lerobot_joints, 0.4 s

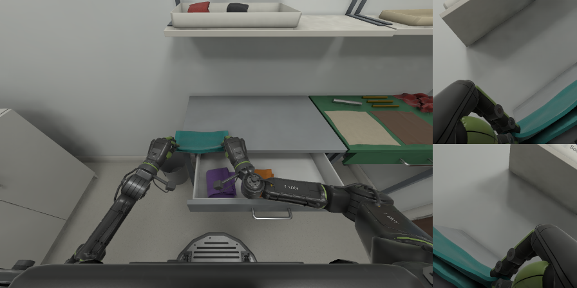R joints 42 37 -83 119 -42 -63 91, 490 -35 809, 74 22 -64, 61 18 77, 0, tips 15 37 125, 24 49 125, 8 51 127, -10 43 56, -22 42 51. L joints -7 29 -14 122 -6 -21 31, 488 175 805, 74 -20 -64, -62 18 -76, 0, tips 15 -38 126, 25 -48 125, 7 -52 126, -10 -43 56, -22 -41 51. Torso joints 315. Base. Head 0 50. Camera 98 0 1279, 64 0 -76, 0 -100 0
{"right_j1.pos": 42.4, "right_j2.pos": 37.3, "right_j3.pos": -83.1, "right_j4.pos": 118.5, "right_j5.pos": -41.7, "right_j6.pos": -63.3, "right_j7.pos": 91.3, "right_grip.pos": 0, "right_thumb_x.pos": 15.1, "right_thumb_y.pos": 37.4, "right_thumb_z.pos": 125.3, "right_index_x.pos": 23.9, "right_index_y.pos": 48.8, "right_index_z.pos": 125.3, "right_middle_x.pos": 7.6, "right_middle_y.pos": 51.5, "right_middle_z.pos": 126.9, "right_ring_x.pos": -10.1, "right_ring_y.pos": 43.2, "right_ring_z.pos": 55.7, "right_little_x.pos": -21.9, "right_little_y.pos": 41.9, "right_little_z.pos": 50.6, "left_j1.pos": -7.3, "left_j2.pos": 29.4, "left_j3.pos": -14.0, "left_j4.pos": 122.3, "left_j5.pos": -5.7, "left_j6.pos": -21.2, "left_j7.pos": 31.3, "left_grip.pos": 0, "left_thumb_x.pos": 15.1, "left_thumb_y.pos": -38.1, "left_thumb_z.pos": 125.9, "left_index_x.pos": 25.0, "left_index_y.pos": -48.2, "left_index_z.pos": 125.1, "left_middle_x.pos": 6.7, "left_middle_y.pos": -51.7, "left_middle_z.pos": 126.5, "left_ring_x.pos": -10.1, "left_ring_y.pos": -43.3, "left_ring_z.pos": 55.8, "left_little_x.pos": -21.7, "left_little_y.pos": -41.3, "left_little_z.pos": 50.7, "t1.pos": 314.9, "forward.pos": 0.0, "left.pos": 0.0, "turn_left.pos": 0.0, "pan.pos": 0.0, "tilt.pos": 49.9}

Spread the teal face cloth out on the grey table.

{"right_j1.pos": 42.6, "right_j2.pos": 37.5, "right_j3.pos": -83.0, "right_j4.pos": 118.6, "right_j5.pos": -41.4, "right_j6.pos": -63.2, "right_j7.pos": 91.2, "right_grip.pos": 0, "right_thumb_x.pos": 16.9, "right_thumb_y.pos": 56.6, "right_thumb_z.pos": 118.5, "right_index_x.pos": 21.6, "right_index_y.pos": 41.2, "right_index_z.pos": 121.7, "right_middle_x.pos": 5.7, "right_middle_y.pos": 41.7, "right_middle_z.pos": 121.8, "right_ring_x.pos": -10.7, "right_ring_y.pos": 42.8, "right_ring_z.pos": 55.2, "right_little_x.pos": -21.4, "right_little_y.pos": 41.9, "right_little_z.pos": 50.6, "left_j1.pos": -7.2, "left_j2.pos": 29.4, "left_j3.pos": -14.1, "left_j4.pos": 122.3, "left_j5.pos": -5.7, "left_j6.pos": -21.4, "left_j7.pos": 31.3, "left_grip.pos": 0, "left_thumb_x.pos": 16.8, "left_thumb_y.pos": -58.4, "left_thumb_z.pos": 119.0, "left_index_x.pos": 21.8, "left_index_y.pos": -40.4, "left_index_z.pos": 122.1, "left_middle_x.pos": 5.6, "left_middle_y.pos": -42.5, "left_middle_z.pos": 121.7, "left_ring_x.pos": -10.2, "left_ring_y.pos": -43.6, "left_ring_z.pos": 55.6, "left_little_x.pos": -20.9, "left_little_y.pos": -40.5, "left_little_z.pos": 51.2, "t1.pos": 314.8, "forward.pos": 0.0, "left.pos": -0.3, "turn_left.pos": 0.0, "pan.pos": 0.0, "tilt.pos": 49.8}
